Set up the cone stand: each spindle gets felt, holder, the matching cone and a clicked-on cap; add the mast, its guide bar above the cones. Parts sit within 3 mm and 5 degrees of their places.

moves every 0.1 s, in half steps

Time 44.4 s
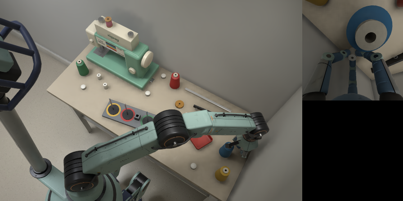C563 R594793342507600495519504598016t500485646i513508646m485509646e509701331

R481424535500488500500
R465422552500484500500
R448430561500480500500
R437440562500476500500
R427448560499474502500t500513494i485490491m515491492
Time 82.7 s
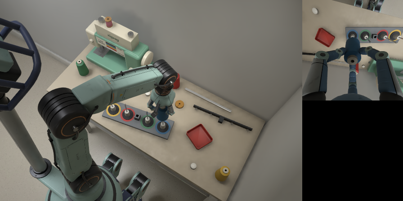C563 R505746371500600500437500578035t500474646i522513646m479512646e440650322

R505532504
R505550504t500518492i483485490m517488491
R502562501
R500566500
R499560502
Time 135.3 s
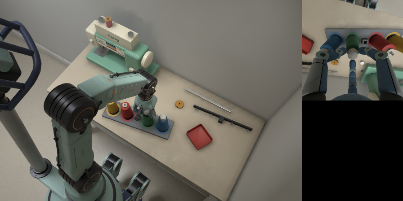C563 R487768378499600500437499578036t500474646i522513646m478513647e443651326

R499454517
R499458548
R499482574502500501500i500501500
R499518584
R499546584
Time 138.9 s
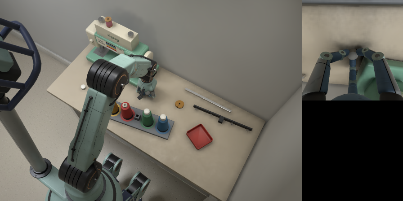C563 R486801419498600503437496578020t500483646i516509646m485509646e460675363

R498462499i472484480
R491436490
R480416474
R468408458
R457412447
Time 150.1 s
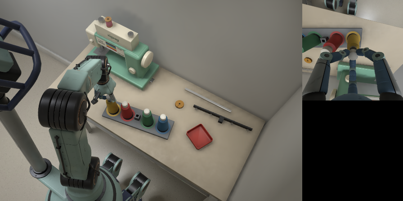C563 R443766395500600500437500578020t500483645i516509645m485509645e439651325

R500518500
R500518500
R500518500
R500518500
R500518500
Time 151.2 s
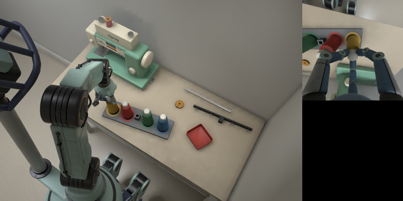C563 R443770395499600501437499578019t500483645i515509644m486509644e440651328

R501500498
R501494498
hold
R501496498
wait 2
Rt500517492i478488487m520488488
Rt500513494i483491491m515490492
Rt500511495i486493493m512492494
R500496500t500508497i489494495m509494496
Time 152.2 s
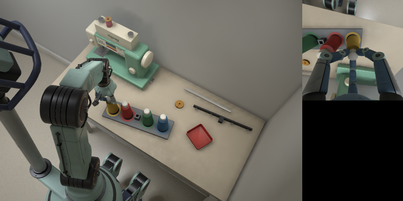C563 R443770395499600500437499578020t500483646i516509645m485510645e440651327

R504484500498502499500t500506498i491495497m507496497
R511462500498504499500t500505498i493497497m505497498
R536452507499516502500t500503499i494497497m504497498
R573460513499532502500i496498498m500499500
R596480525497540503500t500494502i505503503m494503503
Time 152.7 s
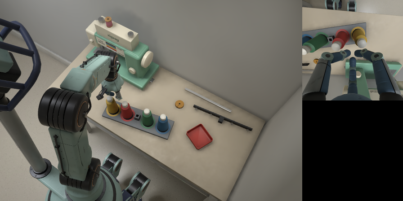C563 R454761397498600499451500587013t500485645i512507644m488507644e440651325

R603494533497542503500
R604504535499542502500m496502502
R602510536502538501500
R602516536503536499500i501500500
R601520534501534498500
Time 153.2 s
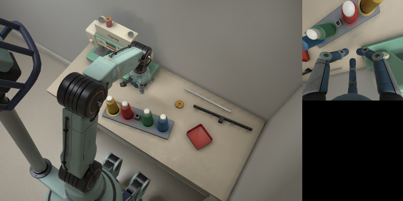C563 R482763407495600500486499599024t500480647i517510647m483510647e448656338

R603524533501532498500
R604528531503530497500
R601532528503530497500
R600536525503530497500
R600540525503528497500
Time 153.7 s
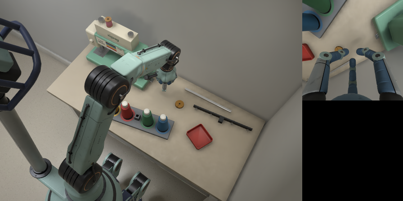C563 R508770414496600503512498599024t500480647i517510647m483510647e462667351

R599542522503528497500
R599546518504528495500
R597550517502530494500
R593554517502530494500
R589560516502530494500
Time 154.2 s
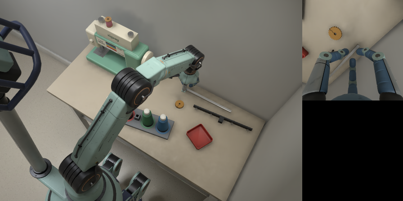C563 R537785419500600505541495591024t500480647i517510647m483510647e478684360

R571560512502528494500
R542554509502520494500
R520540504502510494500
R506518502
hold
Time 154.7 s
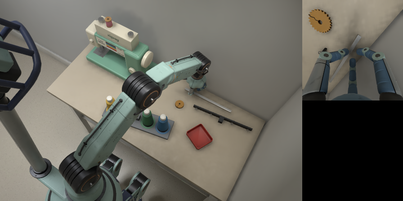C563 R546795420504600506552493585024t500480647i517510647m483510647e485694363

R497500501500500500500
hold
hold
R500512500
R500524500
R500530500
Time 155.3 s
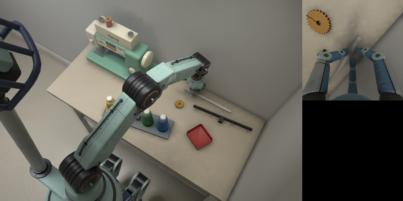C563 R546798420504600506552493585024t500480647i517510647m483510647e486696364

R500526500
R500516500
hold
hold
hold
Rt500505500i495497500m504497500
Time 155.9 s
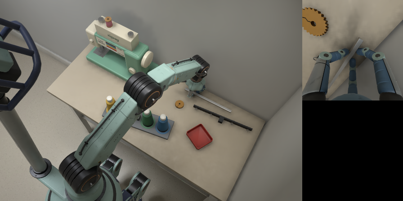C563 R546801420504600506552493585023t500480647i517510647m483510647e486697364

hold
Rt500505500i495497500m505497500
Rt500499500i500500499m505497500
Rm505497499
Rm506496499
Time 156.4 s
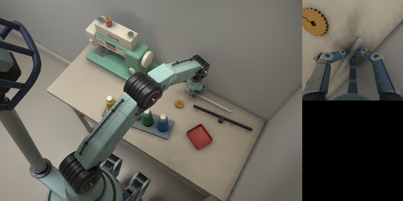C563 R546801420504600506552493585017t500481647i514508646m489507647e486697364

Rt500501499m506496499
hold
Rm506496499
Rt500505498i497498498m505496496
Rt500511496i489494495m511492492
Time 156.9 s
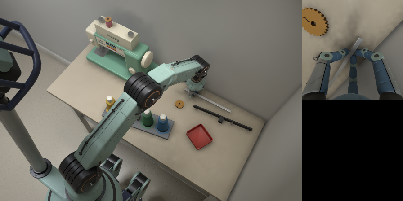C563 R546801420504600506552493585012t500482647i513508645m494506647e486697364

Rt500516493i483490491m517488487
Rt500516492i485491491m516487488
Rt500516492
R494500500
R481500503
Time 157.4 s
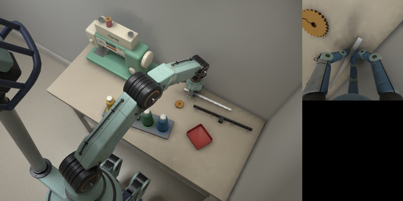C563 R545801420504600506552493585007t500483646i508506644m497506645e486697364

R472500505
R468498504
R468498504
R467500506
R467500506
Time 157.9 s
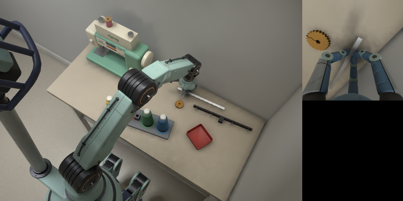C563 R537801421504600506552493585007t500483647i508506644m497506645e482693365

R468500504
R470500505
R472498505
R477498503
R488500502
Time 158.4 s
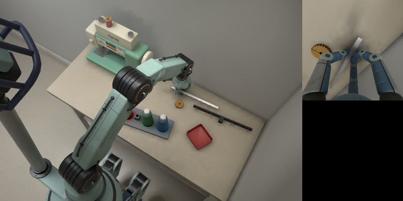C563 R529801423504600506552493585007t500483647i508506644m497506645e478689365

hold
hold
Rt500508497i494496497m507493495
Rt500501500i499500500m501500500
Rt500498500i502501500m498501500
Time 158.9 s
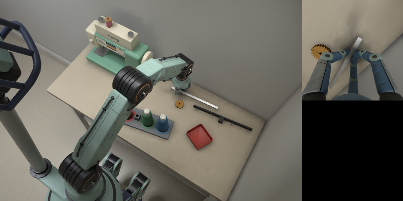C563 R529801423504600506552493585009t500482647i509506644m496507646e478689365

Rt500496500i504502500m497502500
Rt500491499i509504501m485507500
Rt500491499i509505502m481507500
Rt500496500i508504502m486505501
Rt500501500m494501501
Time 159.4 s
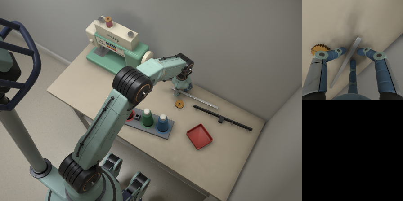C563 R529801423504600506552493585033t500472646i518511646m480513646e478689365

Ri503501501
hold
R500488500
R501468498
R517452490500504500500
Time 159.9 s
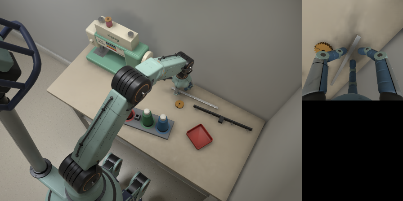C563 R529796422504600506552493585034t500475647i521512647m479513647e477688364

R543446475499508502500
R563460464496506505500
R576482458491498505500
R567506465491494505500
R536528482495496502500
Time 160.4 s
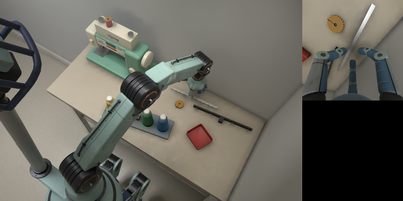C563 R544790414500600502553499585034t500475647i521512647m479513647e484691361

R513530495496498500500
R503516499498498499500
hold
hold
hold
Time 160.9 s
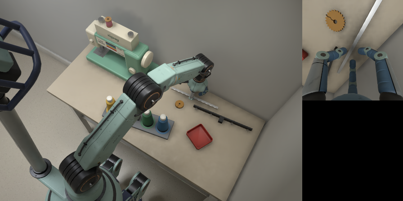C563 R546794413500600500552500585034t500475647i521512647m479513647e486694361

R499506502500496500500
R499512502500492500500
R499520502500492500500
R500526500500494500500
R500526500
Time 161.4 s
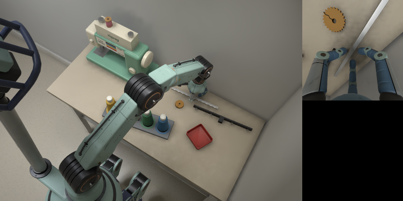C563 R546798413500600500548500588034t500475647i521512647m479513647e487696362

R500524500
R498516499
hold
R500500500i501501500
hold
Rt500505500i496498500m504497500
hold
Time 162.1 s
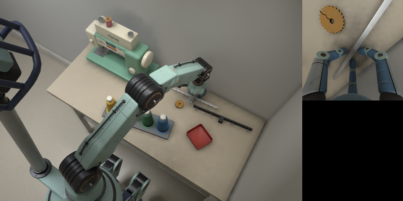C563 R546802413500600500547500588032t500476647i521512647m479512647e488697363

Rt500505500m505497500
Rt500505500i496497500m505497500
Rt500505500i496497500m505497500
Rt500505500i496497500m505497500
Rt500500499i495497500m505497500
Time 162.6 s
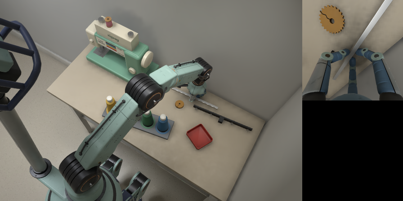C563 R546802413500600500547500588018t500483647i515509647m486508647e488697363

Rt500499499i495497499m500500499
Ri494497499
Ri495497499
Rt500506498i494496497m508495497
Rt500515493i485490489m519489489
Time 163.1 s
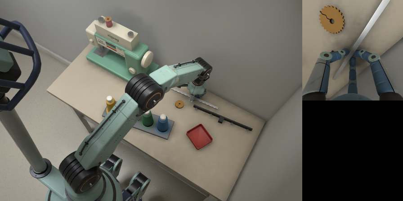C563 R546802413500600500547500588015t500481647i509506647m487508646e488697363

Rt500523487i477485480m527484480
Rt500524485i478484480m522485482
Rt500523487i477485480m522485481
Rm522485482
R500496500
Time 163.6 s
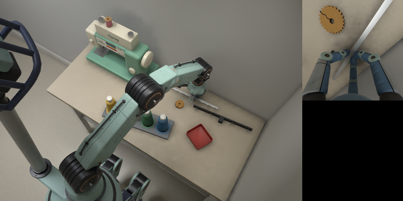C563 R546802413500600500547500588006t500484645i505506644m495506643e488697363

R500476500
R498452499
R494426498499498502500
R486408496
R474404494497496503500
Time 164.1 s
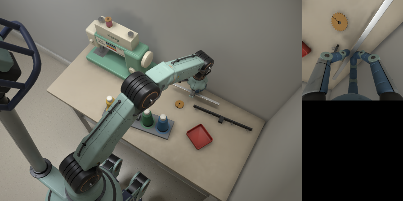C563 R544787413499600500547500588006t500484645i505506644m495506643e484690360

R462406493496494505500
R454410491496492505500
R447414491
R439418490501500498500
R437428489502504494500
